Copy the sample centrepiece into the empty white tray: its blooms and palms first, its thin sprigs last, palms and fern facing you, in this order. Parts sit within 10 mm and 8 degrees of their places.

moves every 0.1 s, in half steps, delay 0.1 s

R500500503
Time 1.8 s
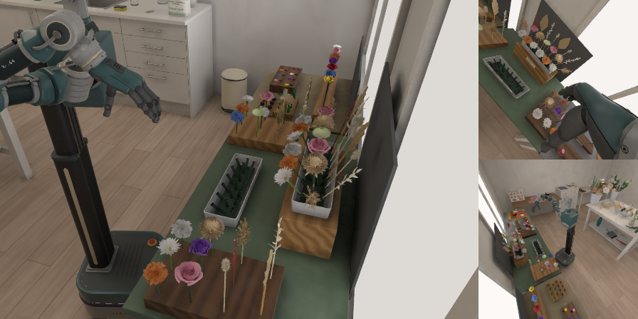C536 R441603440500600501600500499096t515488623i521606624m504606625r487607622l472604602e345593430

R500494503
R500484503e500486500
R500468503e499470501
R500454503e500460500
R500446503e504458499
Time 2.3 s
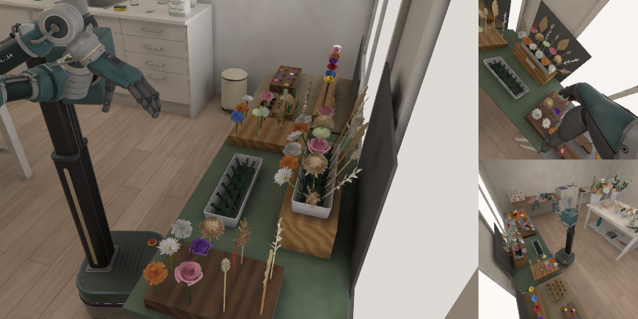C536 R441598440500600501600500499096t515488623i521606624m504606625r487607622l472604602e345590430

R500450503e503458497
R500454503e500456500
R500456503e500458500
R500458503e497460500
R501456504e500458500
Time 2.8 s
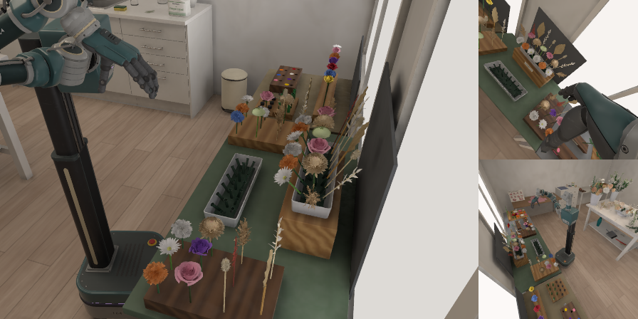C536 R441586440500600501600500499096t515488623i521606624m504606625r487607622l472604602e346579430

R501458504e497460500
R500458503e497460500
R500460503e497458500
R500466503e493458501
R500478503e493474501
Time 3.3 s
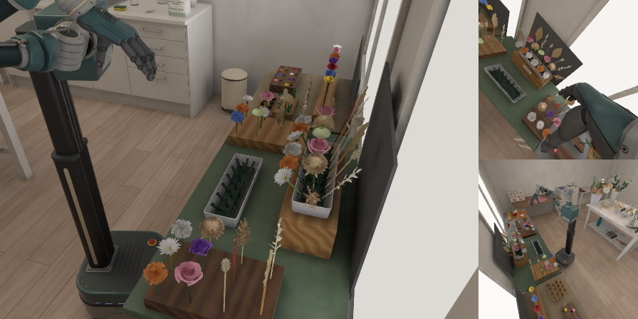C536 R441576440500600501600500499096t515488623i521606624m504606625r487607622l472604602e345568430

hold
hold
R500498503
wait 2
R501498504
R508496500497498500500
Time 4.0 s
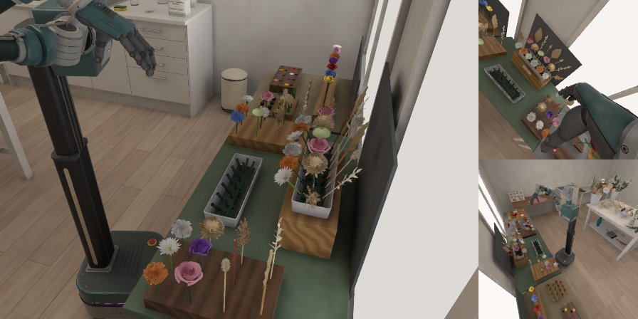C536 R441574440500600501600500499096t515488623i521606624m504606625r487607622l472604602e345564430

R524490493493498496500
R544482485490496493500
R561478479487494490500
R578476474486492489500
R591478467486492486500
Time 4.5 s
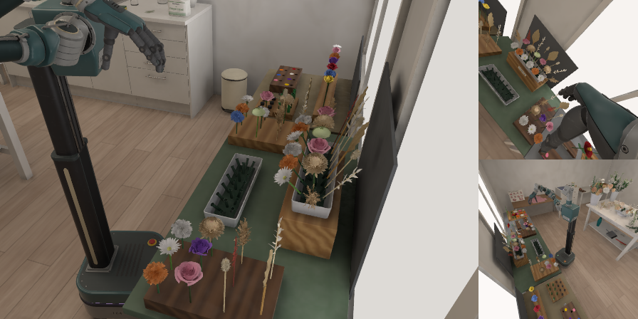C536 R449571436504600495600496502096t515488623i521606624m504606625r487607622l472604602e352564428

R599486458487494484500e592530474
R604498451490496484500e598546476
R604514443494500486500e599564481
R599538430499504487500e593576489
R590564417504510490500e583586496
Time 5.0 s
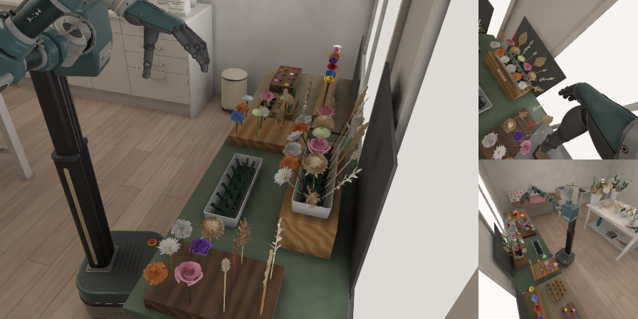C536 R474570424516598487599485507096t515488623i521606624m504606625r487607622l472604602e376573421

R571592407507514496500
R550620403508518500500e542582509
R525642400510522504500e555626519
R502676400516526510500e554652529
R485690408515526516500e525624531
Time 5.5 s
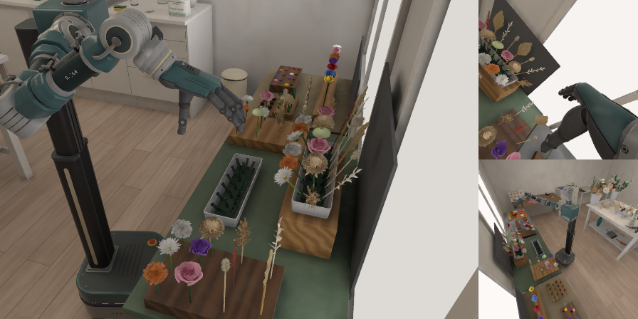C536 R490591404517598490598482497096t515488623i521606624m504606625r487607622l472604602e391594422

R466664429511524517500e504586527
R455646449510520516500e496570524
R455618466508516514500e496552521
R465586479506510511500e498536516
R479548490503506509500
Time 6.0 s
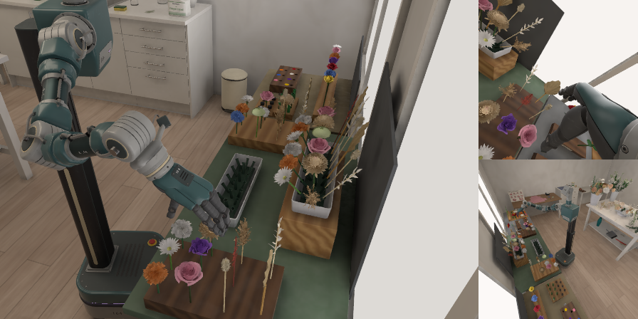C536 R481638384502600502597499474096t515488623i521606624m504606625r487607622l472604602e392618429

R490518499
R496500501
hold
hold
hold
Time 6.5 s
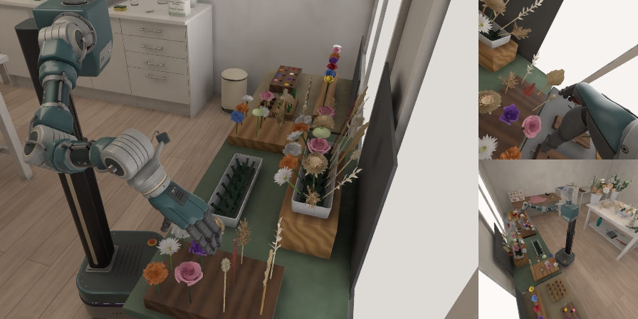C536 R479644383498600504596503472096t515488623i521606624m504606625r487607622l472604602e392621430

hold
R496496504
R496494507
hold
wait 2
R499504504t500505501i500495501m500495500r500495500l500497502
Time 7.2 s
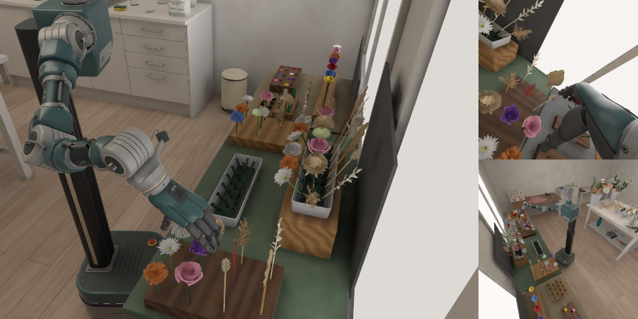C536 R478644383498600504596503472096t515488623i521606624m504606625r487607622l472604602e392621430

R497514506t500510501i500490501m500489500r500489500l500492504
R497532506t500508501i500493501m500488500r500488500l500491504
R496550504t500506500i500495500m500495500r500495500l500494503
R490566499t500501500i500499500r500497500l500500501
R487572496499500499500t500511501i500494501m500498500l501499501
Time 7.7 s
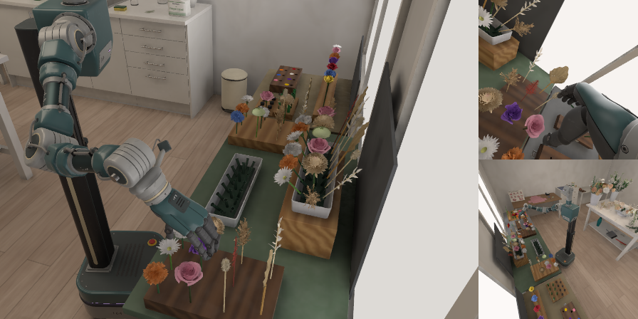C536 R479650384498600504596503472083t515498624i521596626m504595625r488595622l472596607e391624431

R492566500t500502500i500499500l501500500
R499554507t500507500i500497500l500499500
R503536509t501516500i500492500m500495500
R501520507t500499500i500501500m500499500
R499506504t500493500i500502500m500501500l500499501
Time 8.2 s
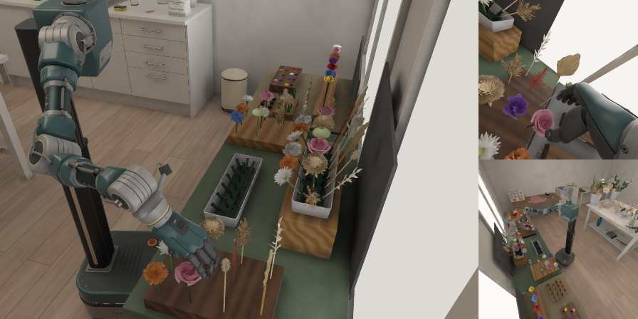C536 R478666384498600503596503472063t516512625i521588626m504591625r488594622l472594607e390630435

Rt499489499i500504499l501498501
R497498503l501499501
Rl500501500
hold
R494502506
R487508510
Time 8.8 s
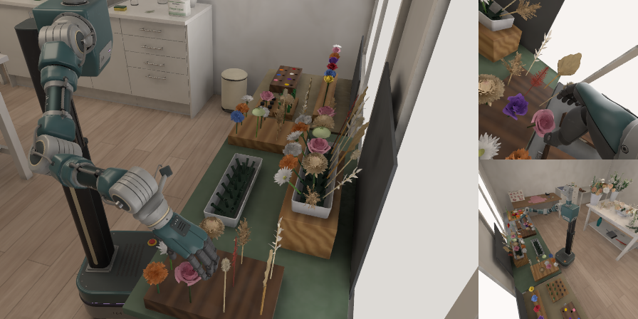C536 R478667384498600503596503472077t515501624i521593625m504593625r488594622l472594607e390631435

R483528514
R482554513
R486574511
R490574507499502499500
R494560506
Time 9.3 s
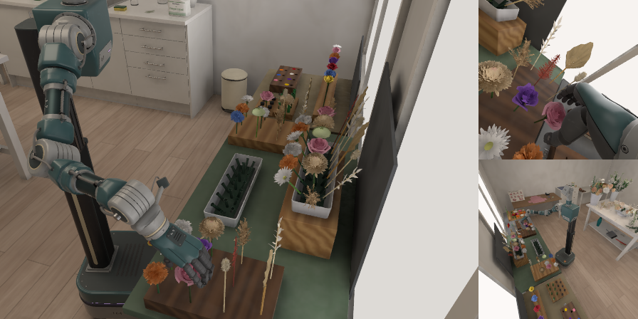C536 R474679386498600503596502472077t515501624i521593625m504593625r488594622l472595607e387636438

R496540504
R497520503
R497506503
hold
hold
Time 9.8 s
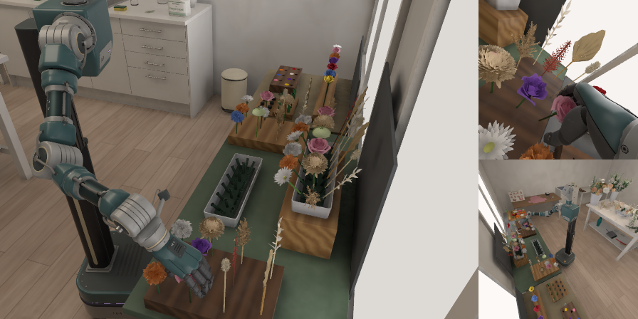C536 R474686387499600503596502471077t515501624i521593625m504593625r488594622l472595607e387639441

hold
Rt500506500i500493500m500494500r500495500l500497501
Rt500512500i500488500m500489500r500489500l500491502
Rt500513500i500487500m500488500r500488500l500490502
Rt500512500i500487500m500488500r500488500l500488501
Rt500510500i500494500m500489500r500488500l500488500
Rt500507500i500495500m500495500r500495500l500496500
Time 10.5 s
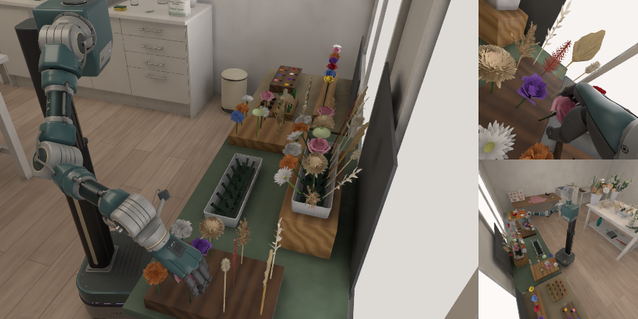C536 R474686387499600503596502471049t515514624i521578625m504580625r488581622l472583610e386639441

Rt500502500i500497500m500496500r500496500l500496500
Rt500499500i500500501m500499500r500498500
Rt500505499i500498499m500498499r500495500l500494500
Rt501513498i500494499m500497499
Rt501509498i500495499m500498499r500497500
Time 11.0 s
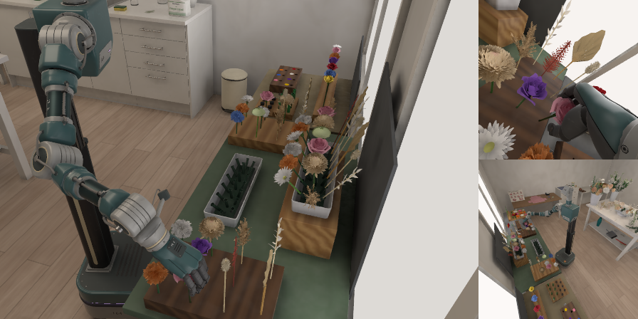C536 R474686387499600502596502471039t515519624i521575626m504573625r488573622l472575610e386639441

Rt500505500i500495500m500497500r500496500l500497500
R497492503t500501500i500494499
R497480503t500500501l500498500
R499456504t500500501i500498500
R499430504t500499500m500501500
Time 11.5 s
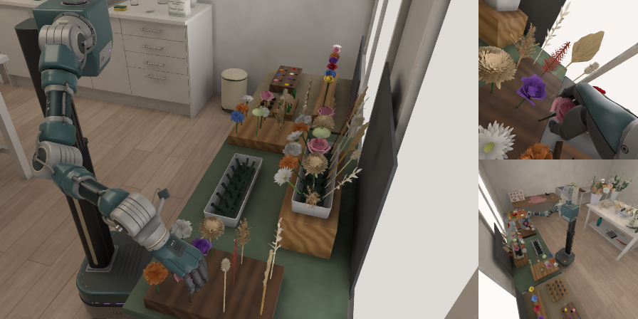C536 R474685386499600502596502471030t515525624i521570625m504569625r488566622l472569610e386639441

R499408504
R499392507t501503499i500497500m500499500r500499500l500498500
R500384511r500498500l500497500
R501382516501498499500t500501500
R501384524503498497500
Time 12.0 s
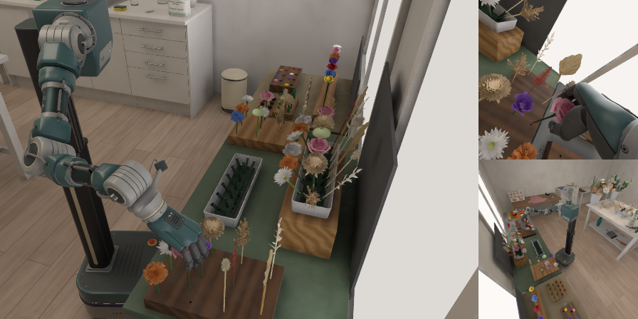C536 R475662387499600502596502471030t515524624i521570625m504568625r488565622l472567610e385632436

R501388533t500500501i499499500
R504398550503500497500
R507410567504500496500
R509436586506498497500t500501500i500499500
R511464602
